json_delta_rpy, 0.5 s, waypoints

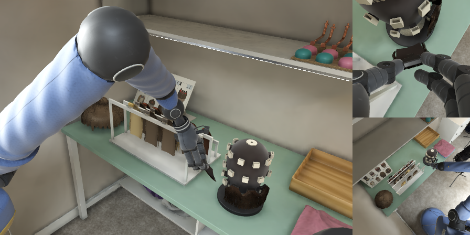R 387 -823 204, 16 -45 -88, -98 7 -21, 20, tips 0 -23 176, 15 24 178, -15 16 177. Base. Camera -482 -799 850, 88 9 -47, 12 -99 5

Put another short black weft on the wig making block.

{"arm": {"position": {"x": -19.0, "y": -36.3, "z": -42.8}, "rotation": {"roll": -4.5, "pitch": 5.2, "yaw": 8.4}, "grip": 0.03, "thumb": {"thumb_x": 0.0, "thumb_y": 3.6, "thumb_z": -1.0}, "index": {"index_x": 0.0, "index_y": -7.1, "index_z": -2.0}, "middle": {"middle_x": 0.0, "middle_y": -0.2, "middle_z": 0.0}}}
